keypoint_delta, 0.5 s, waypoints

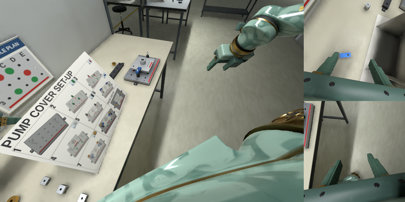R 290 320 422, -3 92 39, 100 1 5, 64. L -477 367 188, 11 87 49, 99 -8 -7, 76. Base. Camera 1391, 0 80 60, 100 0 0

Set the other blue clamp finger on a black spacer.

R500500500 L514613525453526489457510430 B500500500
